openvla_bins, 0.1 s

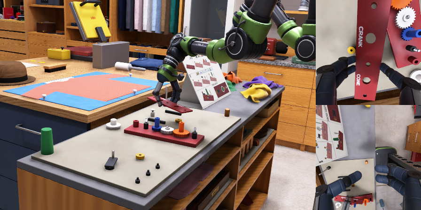R 377 -269 1616, 0 97 24, 89 11 -45, 25, tips 0 -22 129, 12 21 131, -12 21 131. L 35 -13 1440, -2 96 28, -79 16 -59, 48, tips 0 32 145, 12 -33 147, -12 -33 146. Base. Camera 480, 5 -96 -27

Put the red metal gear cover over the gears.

128 128 128 128 128 128 51 128 128 128 128 128 128 128 128 128 128 133 112 129 105 121 67 128 128 128 128 128 128 128 128 128 128 128 128
